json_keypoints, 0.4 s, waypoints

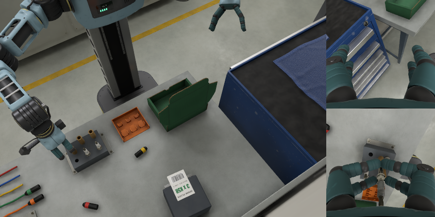R 532 -415 125, 0 -1 -100, -97 -26 0, 0, tips 19 -6 109, 19 7 108, -19 15 109, -19 -14 109. L 391 380 140, 63 -49 -60, -73 -65 -22, 112, tips 19 66 131, 19 -66 131, -19 -66 131, -19 66 131. Base. Camera 1015 -265 935, -46 23 -86, 51 86 -5
{"right": {"points": [531.4, -414.8, 245.3, 541.2, -412.8, 125.3, 521.9, -418.0, 125.3], "thumb": [18.6, -6.4, 108.6], "index": [18.6, 7.2, 108.4], "middle": [-18.6, 14.8, 109.1], "ring": [-18.6, -13.9, 109.3]}, "left": {"points": [315.6, 438.5, 212.4, 343.2, 336.7, 125.1, 438.7, 422.4, 154.8], "thumb": [18.6, 66.1, 131.0], "index": [18.6, -66.1, 131.0], "middle": [-18.6, -66.1, 131.0], "ring": [-18.6, 66.2, 131.0]}, "base": [0.0, 0.0, 0.000]}

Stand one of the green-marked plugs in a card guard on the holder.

{"right": {"points": [531.1, -414.4, 222.4, 541.0, -412.4, 102.4, 521.5, -417.6, 102.4], "thumb": [18.6, -6.0, 108.4], "index": [18.6, 6.2, 107.7], "middle": [-18.6, 12.5, 107.9], "ring": [-18.6, -11.6, 108.1]}, "left": {"points": [315.8, 438.5, 212.2, 343.4, 336.6, 125.1, 438.9, 422.4, 154.6]}}
